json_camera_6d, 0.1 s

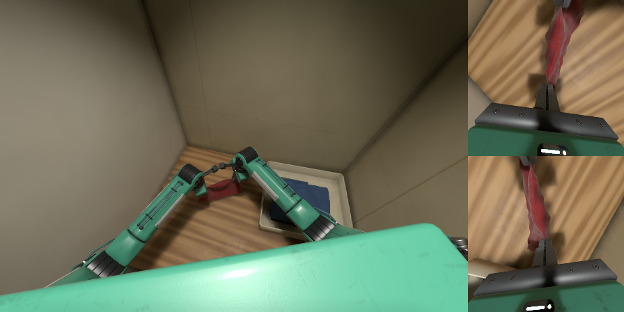R 3 110 884, -24 50 83, -35 -84 41, 2. L -144 156 850, 9 40 91, 36 84 -40, 2. Base. Head -9 52. Camera 906, 0 -62 -79
{"right": {"position": [0.003, 0.110, 0.884], "rotation": [-0.905, 0.194, -0.378, -0.352, -0.841, 0.411], "gripper": 0.002}, "left": {"position": [-0.144, 0.156, 0.850], "rotation": [0.929, -0.363, 0.069, 0.358, 0.841, -0.404], "gripper": 0.002}, "base": [0.000, 0.000, 0.000], "head": [-0.151, 0.902]}

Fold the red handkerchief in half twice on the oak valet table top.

{"right": {"position": [0.002, 0.110, 0.885], "rotation": [-0.905, 0.194, -0.378, -0.352, -0.841, 0.410], "gripper": 0.003}, "left": {"position": [-0.144, 0.156, 0.850], "rotation": [0.929, -0.363, 0.068, 0.359, 0.841, -0.405], "gripper": 0.005}, "base": [0.000, 0.000, 0.000], "head": [-0.149, 0.905]}
